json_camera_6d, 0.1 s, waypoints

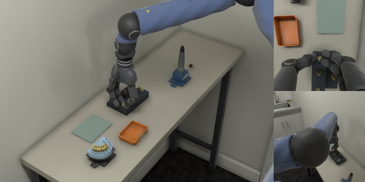R -56 45 1683, -6 82 57, -78 -39 48, 14, tips 0 -20 177, 15 17 178, -15 17 178. Base. Camera 1126, 0 -79 -62
{"arm": {"position": [-0.056, 0.045, 1.683], "rotation": [-0.618, 0.421, -0.664, -0.784, -0.392, 0.481], "gripper": 0.014, "thumb": [0.000, -0.020, 0.177], "index": [0.015, 0.017, 0.178], "middle": [-0.015, 0.017, 0.178]}, "base": [0.000, 0.000, 0.000]}

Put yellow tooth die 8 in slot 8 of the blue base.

{"arm": {"position": [-0.056, 0.045, 1.683], "rotation": [-0.619, 0.423, -0.661, -0.783, -0.394, 0.481], "gripper": 0.012, "thumb": [0.000, -0.018, 0.177], "index": [0.015, 0.015, 0.178], "middle": [-0.015, 0.016, 0.178]}, "base": [0.000, 0.000, 0.000]}
